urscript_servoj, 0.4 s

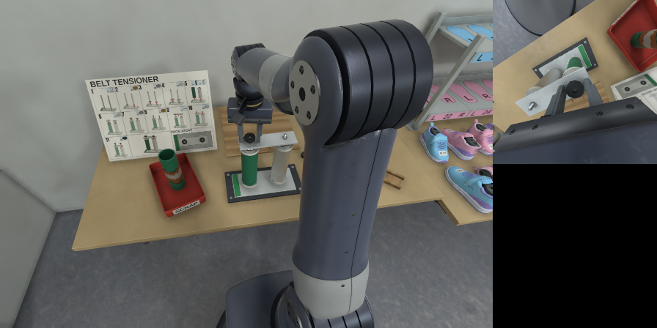R joints -8 27 82 0 71 -161, 501 65 242, 0 -1 -100, 18 98 -1, 38. Torso joints 469. Base. Head -8 51. Camera 16 143 729, 62 -9 -78, -14 -99 0
servoj([-0.1472, 0.4672, 1.4335, -0.0052, 1.2438, -2.8135])
rq_move(168)
set_torso([0.469])
set_base([0.000, 0.000, 0.0000])
set_head([-0.1399, 0.8901])

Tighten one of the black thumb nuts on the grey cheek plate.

servoj([-0.1488, 0.4689, 1.4286, -0.0084, 1.2483, -2.8063])
rq_move(210)
set_head([-0.1417, 0.8889])
